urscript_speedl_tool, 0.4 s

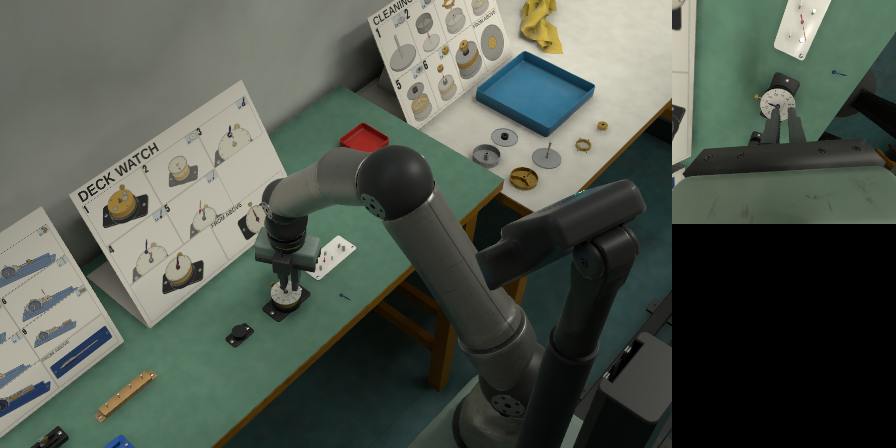R -90 1290 1009, 0 100 0, 97 0 -25, 11. Camera 2218, 0 74 67, 100 0 0

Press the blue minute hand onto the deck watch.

speedl(in_tool([0.039, 0.090, -0.005, -0.01, 0.00, 1.81]), a=5)
rq_move(230)
